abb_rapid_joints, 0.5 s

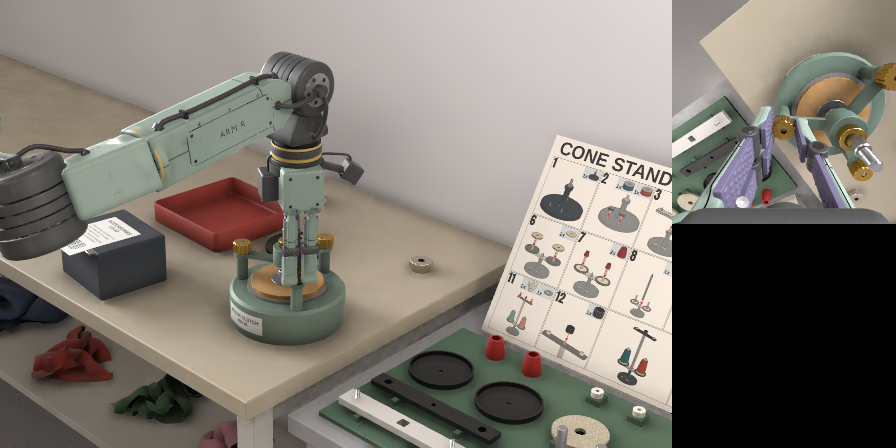R joints 111 103 -77 108 106 -98 -148, 490 -373 915, 1 0 -100, 53 85 0, 23. Torso joints 592. Base. Camera -433 -1293 1571, 67 62 -42, 69 -73 2
MoveAbsJ [110.7,102.7,-76.5,108.0,106.3,-98.3,-147.9], vmax, fine, tool0;
g_MoveTo 22.9;
Set_torso [591.6];
Set_base [0.0,0.0,0.0];

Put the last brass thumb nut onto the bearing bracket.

MoveAbsJ [111.9,109.1,-81.1,107.7,111.0,-92.2,-84.6], vmax, fine, tool0;
g_MoveTo 14.9;
Set_base [-0.1,0.0,0.0];
